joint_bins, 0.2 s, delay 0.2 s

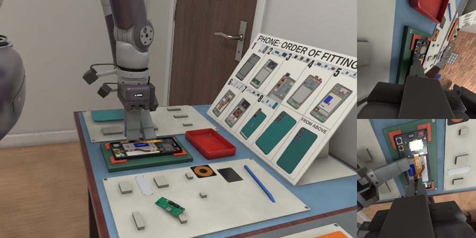R joints -30 27 30 103 0 20 30, 363 -14 53, 0 0 -100, -1 -100 0, 9. L joints 0 34 55 79 86 54 -74, 414 10 28, 7 -80 -59, 6 -59 81, 0. Torso joints 699. Base. Camera 194 -640 362, 38 84 -38, 92 -38 8

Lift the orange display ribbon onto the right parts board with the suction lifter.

141 126 128 130 128 128 114 1 128 128 128 128 128 128 128 1 128 128 128 128
